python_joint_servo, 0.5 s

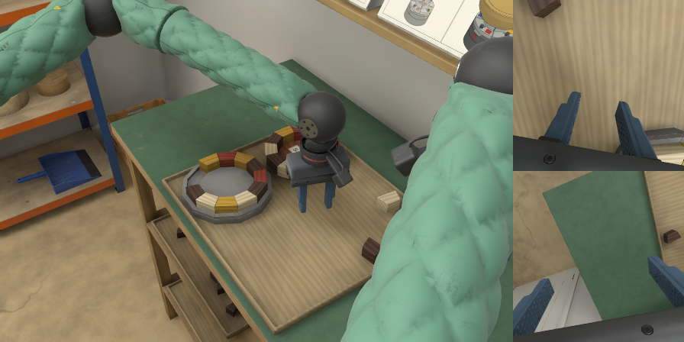R joints 123 47 -108 86 -69 98 -143, 835 -344 336, 0 0 -100, 0 100 0, 110. L joints 105 22 -109 87 -75 78 -42, 849 2 76, -1 0 -100, -97 23 1, 42. Torso joints 597. Camera 451 -649 823, 29 70 -66, 91 -42 -4
right.servo_j([2.147, 0.818, -1.889, 1.508, -1.201, 1.704, -2.490])
right.gripper.move(0.110)
left.servo_j([1.832, 0.391, -1.898, 1.524, -1.316, 1.363, -0.733])
left.gripper.move(0.042)
torso.move(0.597)

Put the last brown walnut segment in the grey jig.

right.servo_j([2.149, 0.817, -1.888, 1.509, -1.200, 1.705, -2.487])
left.servo_j([1.797, 0.153, -1.903, 1.221, -1.259, 1.371, -0.325])
